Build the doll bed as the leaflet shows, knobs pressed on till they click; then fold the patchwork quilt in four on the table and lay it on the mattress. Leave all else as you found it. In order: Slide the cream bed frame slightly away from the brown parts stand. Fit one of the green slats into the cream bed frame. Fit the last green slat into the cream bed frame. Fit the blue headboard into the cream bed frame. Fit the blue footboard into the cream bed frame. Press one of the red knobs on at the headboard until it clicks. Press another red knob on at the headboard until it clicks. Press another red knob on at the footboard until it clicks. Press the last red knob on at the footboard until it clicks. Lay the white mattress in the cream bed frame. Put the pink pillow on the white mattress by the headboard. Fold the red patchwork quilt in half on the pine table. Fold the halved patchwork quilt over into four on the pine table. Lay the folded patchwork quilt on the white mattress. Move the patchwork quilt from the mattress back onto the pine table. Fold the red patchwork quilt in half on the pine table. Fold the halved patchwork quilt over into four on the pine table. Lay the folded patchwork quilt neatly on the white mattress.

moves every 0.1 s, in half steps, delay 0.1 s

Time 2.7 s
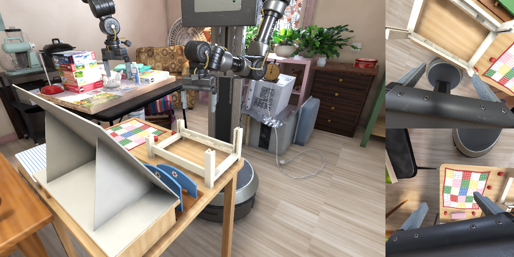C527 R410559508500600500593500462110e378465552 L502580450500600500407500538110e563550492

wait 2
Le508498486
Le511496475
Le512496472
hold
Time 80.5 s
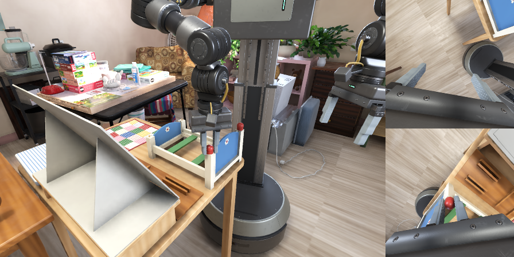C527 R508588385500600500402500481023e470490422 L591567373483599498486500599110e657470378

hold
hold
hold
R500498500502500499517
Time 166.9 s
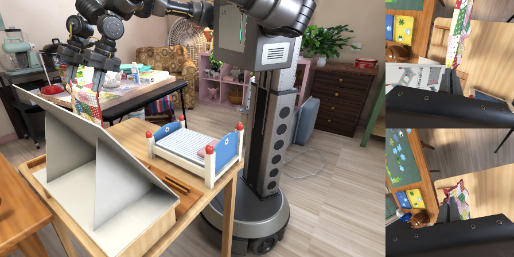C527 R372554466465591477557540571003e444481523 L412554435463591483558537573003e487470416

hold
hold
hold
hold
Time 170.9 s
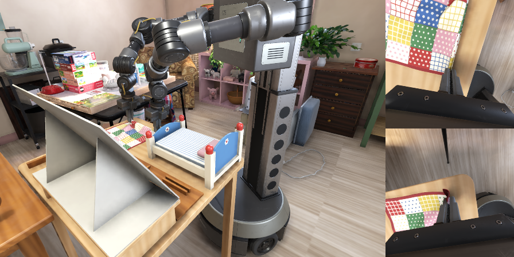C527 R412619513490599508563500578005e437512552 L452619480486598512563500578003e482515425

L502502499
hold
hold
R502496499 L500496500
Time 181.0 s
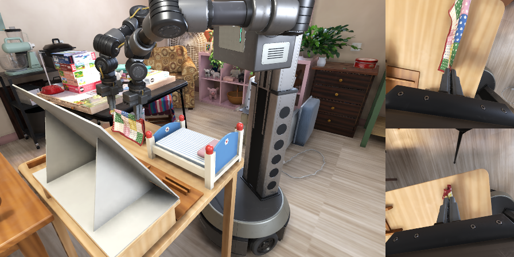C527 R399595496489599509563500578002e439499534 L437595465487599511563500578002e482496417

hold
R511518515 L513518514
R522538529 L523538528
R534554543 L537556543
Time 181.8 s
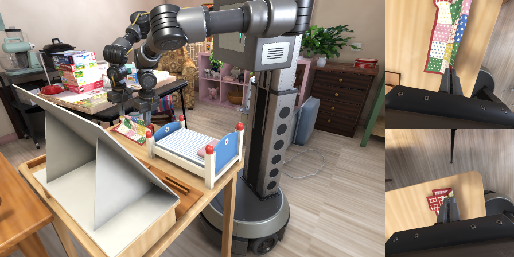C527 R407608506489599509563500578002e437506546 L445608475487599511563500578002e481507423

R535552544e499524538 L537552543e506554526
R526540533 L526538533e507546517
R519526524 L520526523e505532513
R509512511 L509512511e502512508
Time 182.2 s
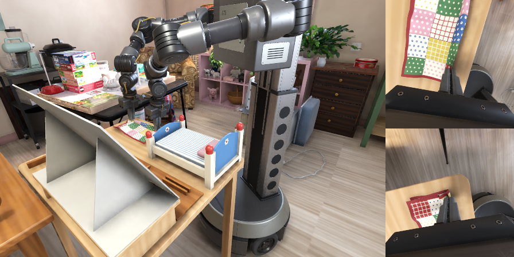C527 R414619515489599509563500578002e436511554 L452619484487599511563500578002e482518429

Le501502502
hold
R500500500
hold
L502500499
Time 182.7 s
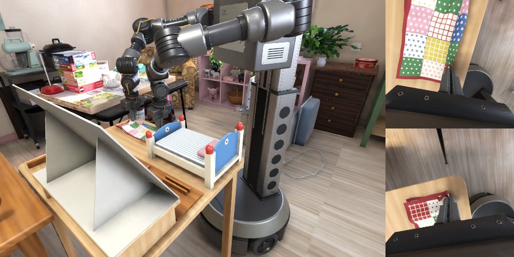C527 R415620517489599509563500578002e436512555 L453620486487599511563500578002e482519430

R500500500500500500524 L502500499500500500524
hold
hold
hold
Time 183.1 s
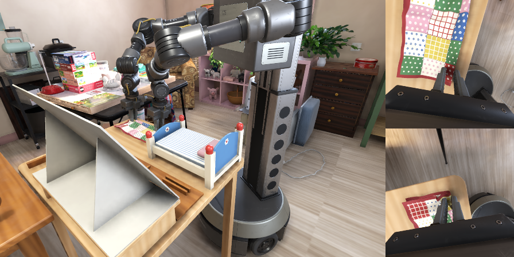C527 R415620517489599509563500578019e436512556 L454620486487599511563500578026e482519430

hold
hold
R500494500 L499494498
R498470497 L496470498
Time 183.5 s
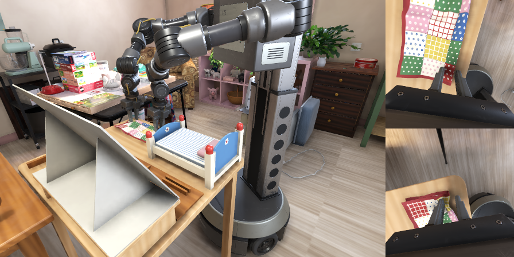C527 R415620517489599509563500578026e436512555 L454620486487599511563500578026e482519430

R493446488 L489446490
R475446457499500498500 L464448466
R457464426 L439464439e499466466
R442476404498500497500 L421476424e501472467
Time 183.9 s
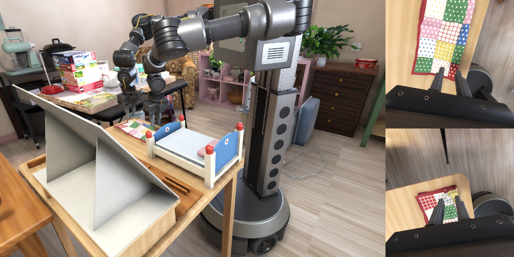C527 R412611511490599508563500578026e436507554 L449611481486599510563500578026e481514427

R443480406 L421480424e500478477
R456484429497500499500 L441484442e499488487
R474488455497500499500 L463488464e499494494
R487494482 L485494486e499496498
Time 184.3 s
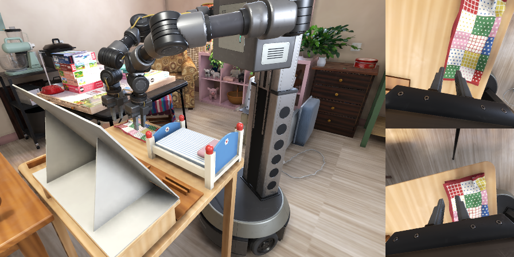C527 R403608495492599507563500578026e439508534 L436608468487599511563500578026e481509421

L494498497
hold
hold
R522510526499500503500 L522510526498500501500
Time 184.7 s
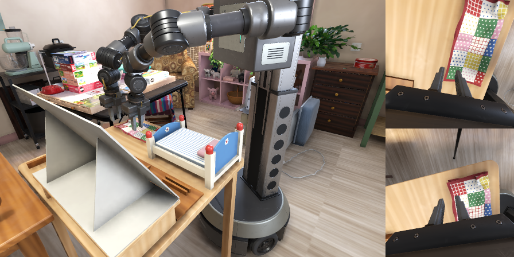C527 R401607493492599506563500577026e440509531 L434607466487599511563500578026e481509421

R546518552498500504500 L544518555498500504500
R558524568495500503500 L555522574496500505500
R559522570493500504500 L553522575493500504500
R559524565495500503500e494500589 L552524569495500503500
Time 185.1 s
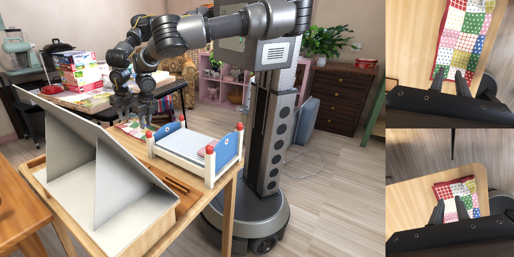C527 R410611503490599504563503578026e437508544 L442611477484598509563503578026e481511425

R558528559495500503500 L552528565496500505500
R541538543 L537536543e507546535
R525548527 L523548528498500501500
R509540511 L509540511
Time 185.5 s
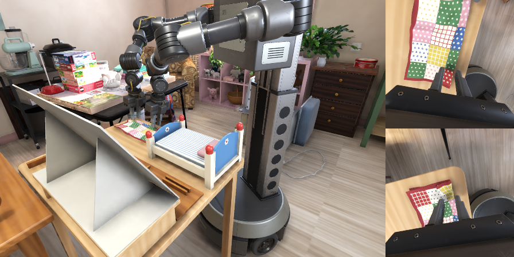C527 R419616513487599501563507577026e436510560 L450616488482598506563507577026e482518435

R503526501 L502526503
R501510497
R502506499
hold
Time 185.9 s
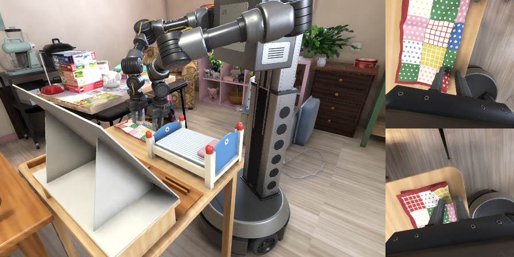C527 R420622515487599502563507577026e437514561 L451621490482598506563507578026e483523437

hold
R497506495500500500474 L497506495500500500474
R495506491 L495506491
R493506488 L489506485
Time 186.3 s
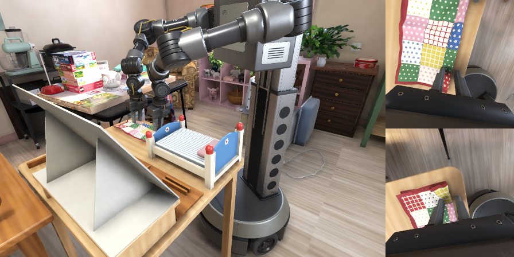C527 R420622515488599502563506577027e437514560 L451621490482598506563507578016e483523436

R488506484 L490506487
hold
L497506495
hold
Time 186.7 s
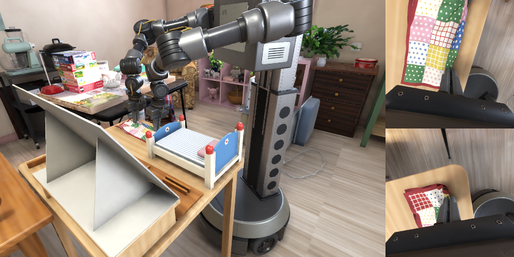C527 R419622512488599501563507577003e437514558 L450621488482598506563507578003e483523435

hold
R498506501500500500500
R499504503 L499504498
R504498507 L504498502
R507490512 L507490508
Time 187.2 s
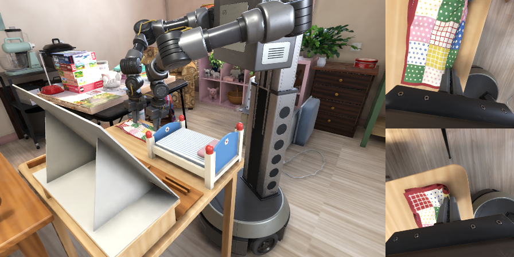C527 R419622513487599501563507577003e437514559 L450621488482598506563507578003e483523435

R506490510 L507492508
hold
hold
hold
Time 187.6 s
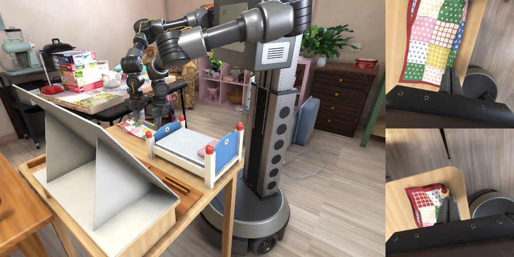C527 R420620514488599501563507577003e437513561 L451620489482598506563507578002e482522436

R517500520 L516500519
R533500541 L532500539
R538502549 L541500550
R533502541 L534502543
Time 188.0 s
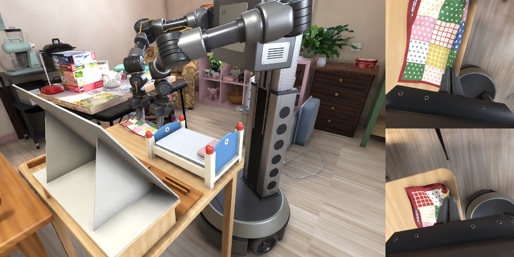C527 R424620519487599501563507577003e437513565 L455620494482598506563507578002e483523438

R519502521 L519502521
R506502506
hold
R500500500
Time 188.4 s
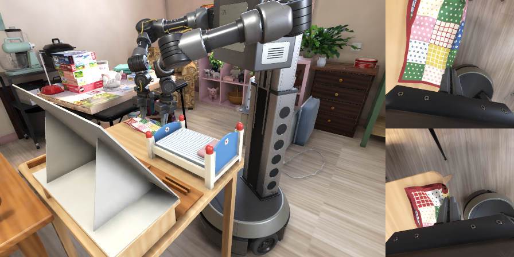C527 R427621523488599501563507577003e437513570 L458620498482598506563507578002e483524442

hold
R501500502500500500537 L501500502500500500538
R500500500
hold
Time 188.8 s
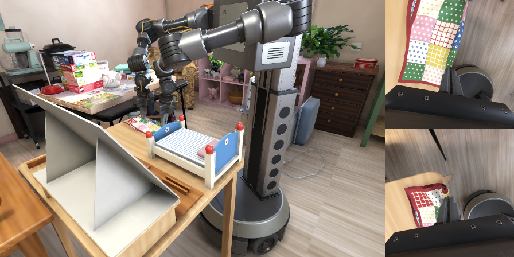C527 R427621523488599501563507577003e437513570 L458620499482598506563507578002e483524442

hold
hold
hold
R500492500 L502492499
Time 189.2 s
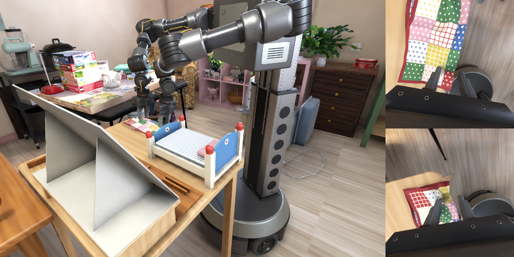C527 R427621523488599501563507577040e437513570 L458620499482598506563507578040e483524442

R502468503500498500500e497470506 L506464499
R501450506500492500500 L510438485499500498500
R499460505500480500500 L511432447498500497500
R496482500501468497500 L511442412
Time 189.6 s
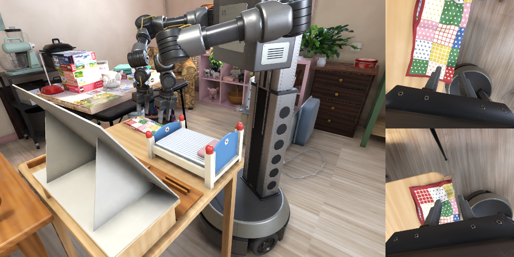C527 R427614524488599501560507580040e437508572 L459612497483598505563507578040e482520440

R491494496501462497500 L509450393499500494500
R488494495501462497500 L511452389499500494500
R488494495501462497500 L515452391499500494500e513456395
R488494495501462497500 L522454392497500495500e519456398
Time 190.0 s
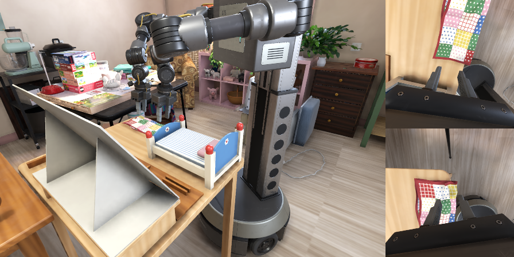C527 R425612524490599498537506593040e437506573 L462602475486599505563505578040e482512420

R486496496501462497500e500502504 L530456392499500494500e527458400
R488498495500462496500e502508508 L534460392499500494500e532460400
R486498496500462496500e501508506 L539462393499500494500e538444406
R486496496499460498500e498494497 L546464397497500495500e542440413
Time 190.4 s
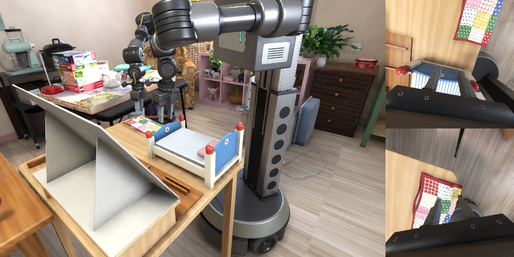C527 R423612523493600496511505599040e437506574 L468593454489599504563504577040e487503399

R488494495499462498500e498488492 L551464398499500494500e552450411
R488494495501462497500 L555464396498500492500e560462409
R488496495501462497500 L553466397e569468408
R487496494501462497500 L551466398497500495500e573468415
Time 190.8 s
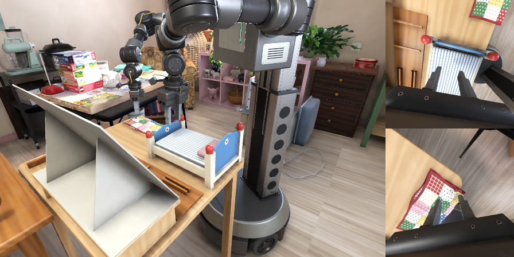C527 R420611522496600495487505599040e437504573 L477586435492600503563503577040e498492380

R486496496501462497500 L553466397499500494500e585470415
R486494496499460498500 L553464397499500494500
R487496498499462498500 L553468397499498494500
R488496495501462497500e499504491 L551466398497498495500e596468439
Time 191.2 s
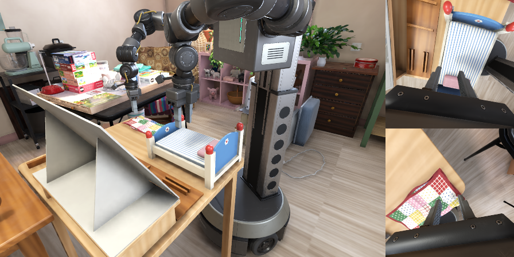C527 R417610521500600494457505590040e436502570 L490578412496600502563501577040e516486363

R488496495501462497500e499508491 L551466398497500495500e600456449
R487496498501462497500 L548468407497500495500
R486496496501462497500 L536476430
R486496496501466497500 L521486457498500497500
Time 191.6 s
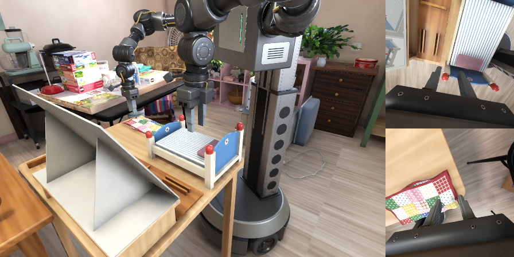C527 R415609520503600495434506575040e436503568 L500571392499600501563500578040e537480351

R491498496499474498500 L509494481
R493498500499484498500e499506498
R498500501500492500500
hold
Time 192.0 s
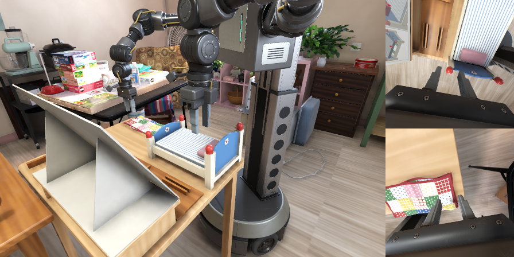C527 R413609520506600495423507563040e436502565 L502570389500600500563500578040e542480349

hold
hold
R499528498
R501556497
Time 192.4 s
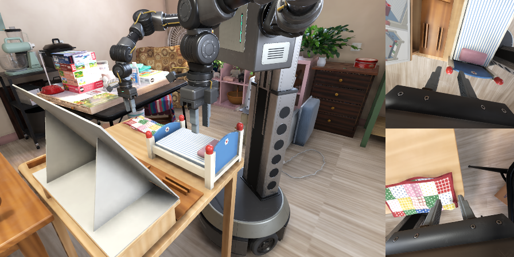C527 R413609520505600496422507563040e436503565 L502570389500600500563500578040e542479349

R502564499
R500552500
R500536500
R503522501
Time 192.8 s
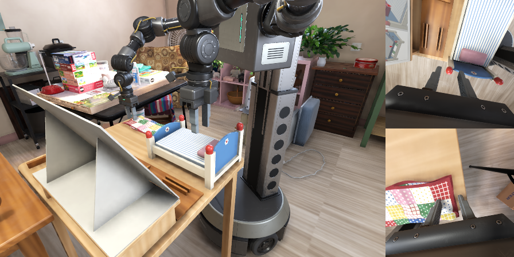C527 R413621519506600496422507563040e436510562 L502570389500600500563500578040e542479349

R500508500
hold
L497500499
hold
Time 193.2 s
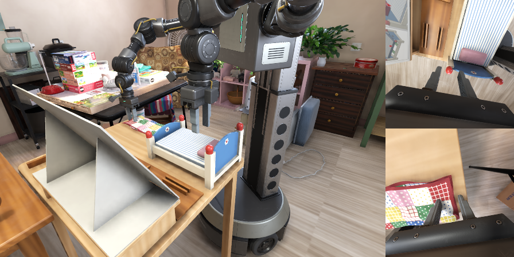C527 R413622519505600496422506563040e436512561 L502570389500600500563500578040e542479349

R502506499499500498461
R508506493
R516506488
R524506481
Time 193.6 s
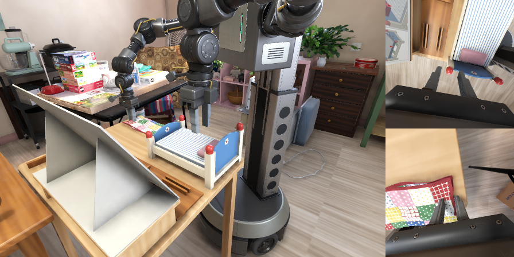C527 R413622519505600496423506563016e436512561 L502570389500600500563500578040e542479349

R520506486
R513506490
hold
hold
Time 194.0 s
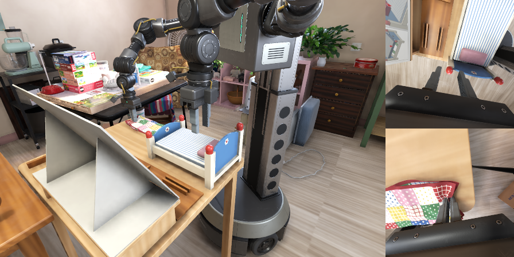C527 R416622517505600496423507563005e436512561 L502570388500600500563500578040e542479349

hold
hold
R505502497
R511476491502500503500
R518452487505500504500
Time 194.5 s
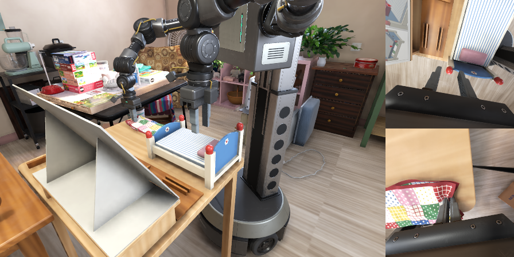C527 R417622516505600496423507563005e436512561 L502570389500600500563500578040e542479349

R515456489505500504500
hold
hold
hold
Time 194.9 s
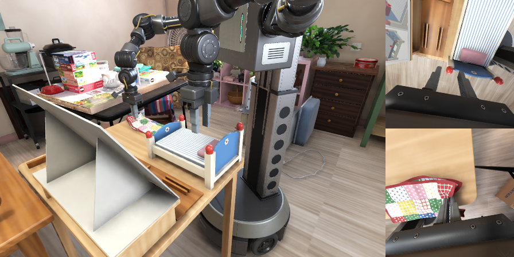C527 R419615515503600498422503563004e436507561 L502570388500600500563500578040e542479349

hold
hold
R525468479502500503500
R549440457504500507500e495454475
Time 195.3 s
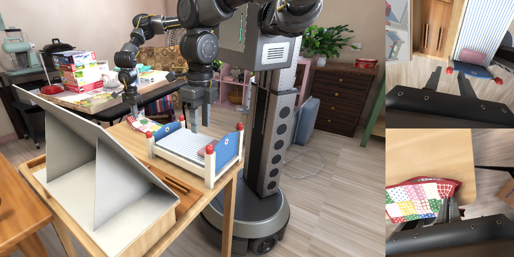C527 R419615515503600498423503563004e436507561 L502570389500600500563500578040e542479349

R570432441508500509500
R580450435511500510500
R586476429511500510500
R582506431511500510500
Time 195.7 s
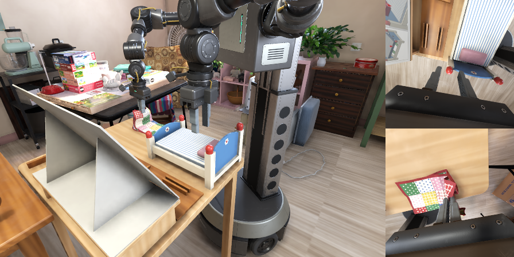C527 R432604504497600502423496563004e436499553 L502570389500600500563500578040e542480349

R577530438511500510500
R571544442509500511500
R559554451508500509500
R548558460508500509500
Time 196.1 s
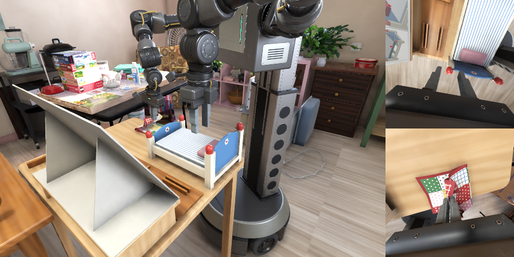C527 R450609490488599510423485562004e439504532 L502570388500600500563500578040e542480349

R533550474
R522538482503498505500
R509522492
hold
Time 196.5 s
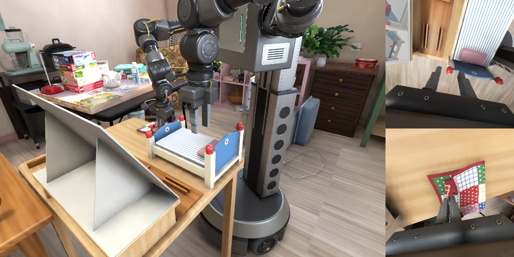C527 R456619485484598513424479561004e445513519 L502570388500600500563500578040e542480349

hold
hold
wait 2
R502498499500500500530
R503498498
